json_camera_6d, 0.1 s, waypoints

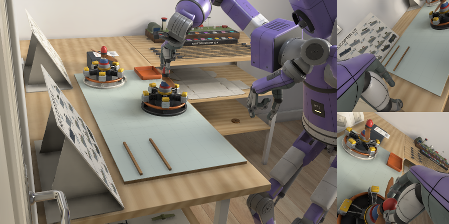R -8 -165 1534, -6 90 43, -20 -43 88, 24, tips 15 26 124, 23 65 125, 7 65 125, -10 43 56. L 256 6 1104, -6 90 43, 98 13 -15, 18, tips 15 -25 125, 15 -70 126, 6 -44 74, -10 -40 66. Base. Camera 675, 6 -90 -43
{"right": {"position": [-0.008, -0.165, 1.534], "rotation": [-0.977, 0.032, -0.210, -0.202, -0.433, 0.878], "gripper": 0.024, "thumb": [0.015, 0.026, 0.124], "index": [0.023, 0.065, 0.125], "middle": [0.007, 0.065, 0.125], "ring": [-0.010, 0.043, 0.056]}, "left": {"position": [0.256, 0.006, 1.104], "rotation": [0.197, -0.411, 0.890, 0.979, 0.135, -0.154], "gripper": 0.018, "thumb": [0.015, -0.025, 0.125], "index": [0.015, -0.070, 0.126], "middle": [0.006, -0.044, 0.074], "ring": [-0.010, -0.040, 0.066]}, "base": [0.000, 0.000, 0.000]}

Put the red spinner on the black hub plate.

{"right": {"position": [-0.010, -0.166, 1.534], "rotation": [-0.780, 0.223, -0.585, -0.623, -0.361, 0.694], "gripper": 0.028, "thumb": [0.015, 0.025, 0.124], "index": [0.023, 0.068, 0.125], "middle": [0.007, 0.069, 0.125], "ring": [-0.010, 0.043, 0.056]}, "left": {"position": [0.256, 0.007, 1.105], "rotation": [0.205, -0.409, 0.889, 0.977, 0.139, -0.161], "gripper": 0.017, "thumb": [0.015, -0.025, 0.125], "index": [0.015, -0.070, 0.126], "middle": [0.006, -0.044, 0.073], "ring": [-0.010, -0.040, 0.065]}, "base": [0.000, 0.000, 0.000]}
